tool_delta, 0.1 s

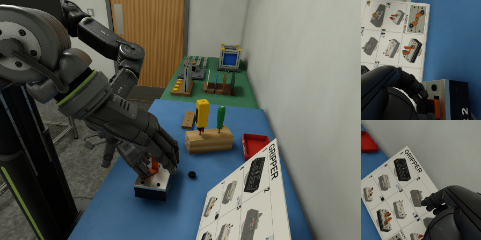R -58 223 246, 0 100 0, 100 0 10, 81, tips 13 -10 103, 18 89 104, 3 90 105, -11 90 102, -24 88 86. L -103 460 468, 36 89 28, -60 -1 80, 22, tips 14 -25 104, 20 -59 105, 5 -60 106, -8 -33 51, -18 -33 46. Base. Camera 570, 1 51 86, 100 -3 0

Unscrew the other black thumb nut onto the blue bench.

R503500499500500500500t500500500i500500500m500500500r500500500l500500500 L497502501533499562501t500499500i500498500m500500500r500500500l500500501 B500500500
